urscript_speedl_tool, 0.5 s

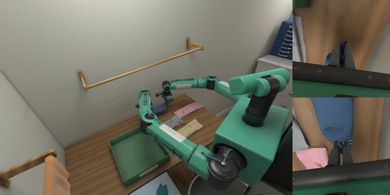R 81 878 1028, -1 100 0, -47 0 88, 6. L -98 879 938, 0 100 1, -46 -1 89, 7. Base. Camera 1730, -8 60 80, 99 13 0

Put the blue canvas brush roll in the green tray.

speedl(in_tool([0.001, 0.001, -0.015, 0.00, 0.00, 0.00]), a=5) # right
rq_move(243) # right
speedl(in_tool([0.000, -0.005, -0.016, 0.00, 0.00, 0.00]), a=5) # left
rq_move(241) # left
set_base([0.000, 0.000, 0.000])
